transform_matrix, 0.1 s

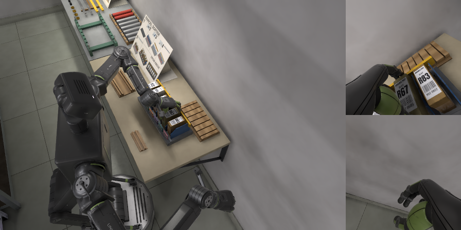R 521 -323 263, 2 1 -100, 100 1 2, 26, tips 15 26 125, 24 67 125, 6 67 125, -10 40 66, -22 39 59. L 428 245 148, 7 3 -100, -95 -32 -8, 96, tips 15 13 122, 23 -103 124, 6 -105 125, -10 -40 65, -21 -38 59. Base. Camera 249 -611 1326, 13 58 -81, 98 -20 1
right matrix: -0.014 1.000 0.018 0.521 1.000 0.013 0.007 -0.323 0.007 0.018 -1.000 0.263; gripper: 0.026; thumb: 0.015 0.026 0.125; index: 0.024 0.067 0.125; middle: 0.006 0.067 0.125; ring: -0.010 0.040 0.066; little: -0.022 0.039 0.059
left matrix: 0.317 -0.946 0.070 0.428 -0.948 -0.315 0.029 0.245 -0.005 -0.076 -0.997 0.148; gripper: 0.096; thumb: 0.015 0.013 0.122; index: 0.023 -0.103 0.124; middle: 0.006 -0.105 0.125; ring: -0.010 -0.040 0.065; little: -0.021 -0.038 0.059
base: 0.000 0.000 0.000

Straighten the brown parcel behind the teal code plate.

right thumb: 0.015 0.026 0.124; index: 0.024 0.068 0.125; little: -0.021 0.039 0.059
left matrix: 0.317 -0.946 0.069 0.427 -0.948 -0.315 0.029 0.245 -0.006 -0.074 -0.997 0.147; gripper: 0.086; thumb: 0.015 0.008 0.124; index: 0.024 -0.097 0.126; middle: 0.006 -0.100 0.125; ring: -0.010 -0.041 0.066; little: -0.021 -0.039 0.060
